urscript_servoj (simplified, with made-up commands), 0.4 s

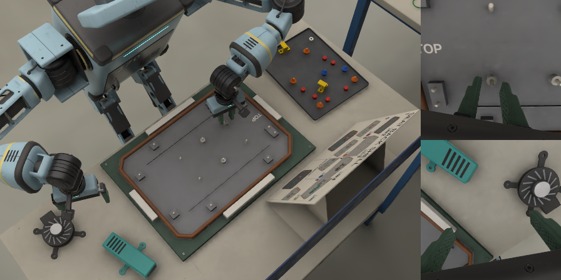R joints 119 84 -84 120 -85 98 -116, 388 -425 135, 1 1 -100, -47 -88 -1, 110. L joints 121 30 -103 117 89 -78 72, 409 92 39, 0 0 -100, -26 -97 0, 28. Torso joints 417. Base. Camera 1037 -492 1438, -38 31 -87, 67 74 -3
right: servoj([2.0808, 1.4685, -1.4575, 2.0888, -1.4760, 1.7127, -2.0203])
right: rq_move(0)
left: servoj([2.1143, 0.5165, -1.8059, 2.0490, 1.5553, -1.3670, 1.2653])
left: rq_move(191)
set_torso([0.417])
set_base([0.000, 0.000, 0.0000])

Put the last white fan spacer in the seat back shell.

right: servoj([2.0791, 1.4689, -1.4590, 2.0884, -1.4770, 1.7108, -2.0211])
left: servoj([2.1730, 0.7810, -1.7944, 2.1867, 1.5909, -1.4144, 0.9628])
set_base([0.000, 0.000, 0.0001])
